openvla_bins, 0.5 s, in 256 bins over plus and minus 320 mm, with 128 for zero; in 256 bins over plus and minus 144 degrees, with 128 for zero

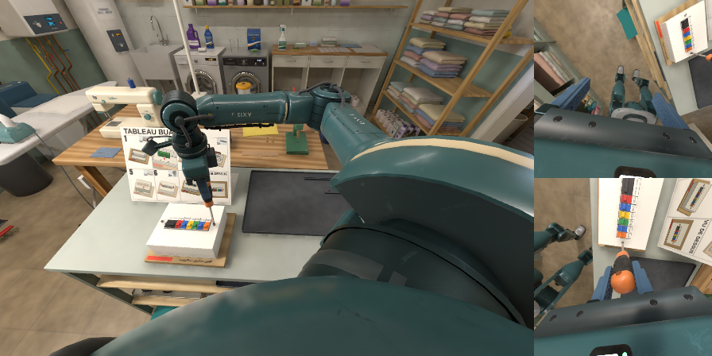R -161 28 492, -1 72 70, -30 -67 68, 33. L -334 100 131, 0 72 69, 70 -49 51, 109. Base. Head -45 44. Camera 625, 0 -72 -70

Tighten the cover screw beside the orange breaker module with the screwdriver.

126 129 127 127 168 166 0 128 128 128 128 128 128 254 128 128 128 128 128
